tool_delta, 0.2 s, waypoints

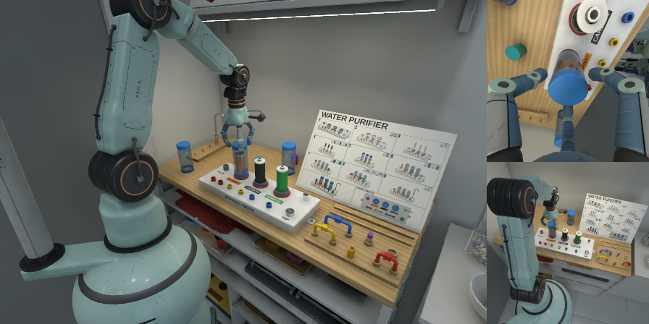R -37 422 903, 0 100 1, -80 1 -60, 68, tips 0 -42 147, 37 21 147, -36 21 146. Base. Camera 591, -3 48 88, 100 5 0

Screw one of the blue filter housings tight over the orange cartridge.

R500500500500500498499t500500500i500500500m500500500 B500500500
